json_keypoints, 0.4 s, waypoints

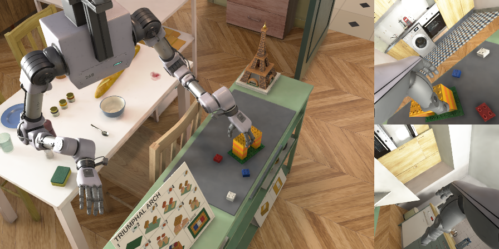R 454 -291 1103, 54 -45 -71, 79 -1 61, 96, tips 15 -12 123, 26 105 124, 5 106 125, -16 106 122, -40 102 103. L 420 423 936, 0 0 -100, -95 -30 0, 76, tips 15 -1 124, 25 -93 125, 5 -92 125, -11 -40 66, -27 -37 59. Base. Camera 1311 -482 2356, -57 40 -72, 59 80 -3
{"right": {"points": [388.8, -236.9, 1188.8, 407.5, -290.5, 1068.2, 499.6, -291.4, 1138.7], "thumb": [15.0, -12.1, 123.1], "index": [25.9, 105.4, 124.4], "middle": [5.0, 106.3, 125.3], "ring": [-16.1, 106.2, 121.7], "little": [-39.7, 102.0, 103.2]}, "left": {"points": [420.5, 422.8, 1055.7, 374.3, 408.3, 935.8, 466.3, 437.0, 935.7], "thumb": [14.8, -1.1, 124.1], "index": [24.7, -92.5, 125.2], "middle": [5.0, -92.4, 124.9], "ring": [-11.3, -40.1, 66.2], "little": [-27.0, -37.4, 59.3]}, "base": [0.0, 0.0, 0.000]}

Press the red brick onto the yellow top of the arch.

{"right": {"points": [389.1, -237.2, 1188.8, 407.6, -290.4, 1068.0, 499.9, -291.6, 1138.3]}, "left": {"points": [414.6, 412.9, 1048.7, 371.0, 399.7, 928.8, 457.5, 426.7, 928.6], "thumb": [14.8, -5.6, 124.1], "index": [24.2, -88.5, 125.2], "middle": [5.0, -88.9, 124.9], "ring": [-11.6, -40.7, 65.4], "little": [-27.3, -37.4, 59.1]}}
